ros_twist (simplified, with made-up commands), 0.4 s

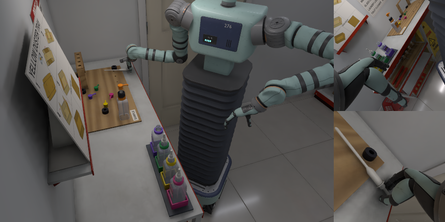R -46 -604 13, 0 0 -100, -69 -73 0, 25, tips 13 19 105, 18 56 106, 3 56 105. L 336 210 182, 0 0 -100, -50 87 0, 81, tips 13 10 103, 18 -89 104, 3 -90 105. Base. Camera 1122 280 879, -68 -35 -65, -47 89 1

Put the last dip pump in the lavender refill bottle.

right_twist: {linear: {x: 0.000, y: 0.000, z: 0.000}, angular: {x: 0.00, y: 0.00, z: 0.00}}
right_gripper: {position: 0.009}
right_thumb: {thumb_x: 0.000, thumb_y: 0.014, thumb_z: 0.000}
right_index: {index_x: 0.000, index_y: -0.018, index_z: 0.000}
right_middle: {middle_x: 0.000, middle_y: -0.018, middle_z: 0.000}
left_twist: {linear: {x: 0.000, y: 0.000, z: 0.000}, angular: {x: 0.00, y: 0.00, z: 0.00}}
left_gripper: {position: 0.081}
left_thumb: {thumb_x: 0.000, thumb_y: 0.000, thumb_z: 0.000}
left_index: {index_x: 0.000, index_y: 0.000, index_z: 0.000}
left_middle: {middle_x: 0.000, middle_y: 0.000, middle_z: 0.000}
cmd_vel: {linear: {x: 0.000, y: 0.000}, angular: {z: 0.000}}
